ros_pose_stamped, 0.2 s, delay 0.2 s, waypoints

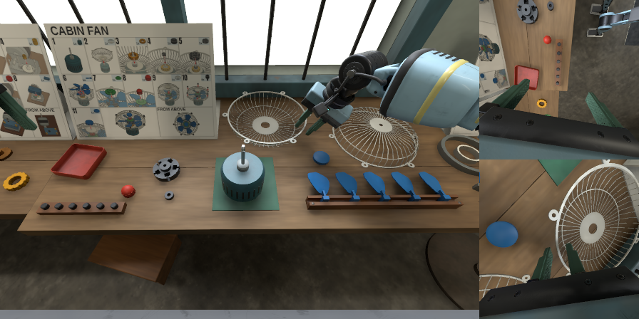R 658 -186 830, 18 32 -93, 46 81 37, 28. L 422 378 1006, 0 0 -100, -98 18 0, 110. Base. Head 0 52. Camera 204 0 1260, 62 0 -79, 0 -100 0
right_pose: {position: {x: 0.6585, y: -0.1864, z: 0.8297}, orientation: {x: 0.254, y: 0.949, z: 0.181, w: 0.048}}
right_gripper: {position: 0.0277}
left_pose: {position: {x: 0.4221, y: 0.3776, z: 1.0058}, orientation: {x: -0.641, y: 0.767, z: 0.000, w: 0.001}}
left_gripper: {position: 0.1100}
base: {forward: 0.0000, left: 0.0000, turn_left: 0.000}
head: {pan: 0.000, tilt: 0.908}

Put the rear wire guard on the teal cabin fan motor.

right_pose: {position: {x: 0.6592, y: -0.1844, z: 0.8248}, orientation: {x: 0.261, y: 0.948, z: 0.178, w: 0.048}}
left_pose: {position: {x: 0.4222, y: 0.3773, z: 1.0058}, orientation: {x: -0.641, y: 0.767, z: 0.000, w: 0.001}}
base: {forward: -0.0001, left: -0.0001, turn_left: 0.000}
